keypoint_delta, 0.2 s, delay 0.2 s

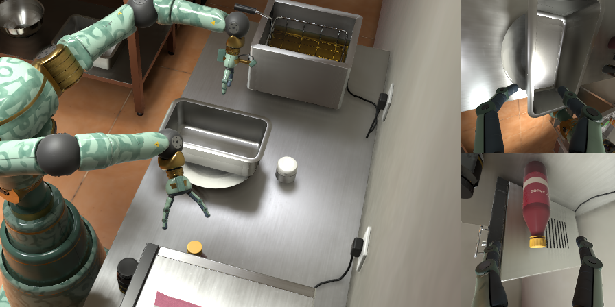R -42 1159 740, 26 66 -71, 94 1 35, 83, tips 0 -50 96, 0 49 97. L 46 1177 1174, -11 92 -39, -25 -40 -88, 45, tips 0 28 97, 0 -28 97. Camera 1365, 4 78 63, 100 -5 0

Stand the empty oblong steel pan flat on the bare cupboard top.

R507532487497498498499495493 L498530493499497496501501504i500500500
